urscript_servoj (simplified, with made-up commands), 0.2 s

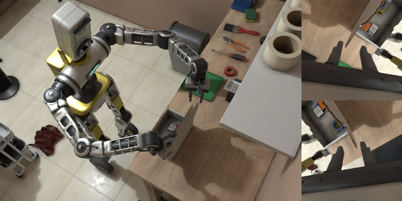R joints 86 27 -68 63 86 -94 -34, 583 -150 224, 9 24 -97, 94 -35 0, 40. L joints 85 26 -64 61 84 -96 -37, 588 155 225, 8 -24 -97, -94 -33 0, 41. Torso joints 484. Base. Camera 901 -566 1560, -33 39 -86, 85 52 -9
right: servoj([1.5055, 0.4675, -1.1824, 1.1044, 1.5039, -1.6474, -0.5951])
right: rq_move(163)
left: servoj([1.4840, 0.4467, -1.1236, 1.0641, 1.4579, -1.6785, -0.6392])
left: rq_move(160)
set_torso([0.484])
set_base([0.000, 0.000, 0.0000])

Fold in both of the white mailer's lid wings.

right: servoj([1.4593, 0.4555, -1.1953, 1.1050, 1.4809, -1.5994, -0.5954])
left: servoj([1.4485, 0.4416, -1.1595, 1.0674, 1.4553, -1.6199, -0.6377])
set_base([0.000, 0.000, -0.0001])
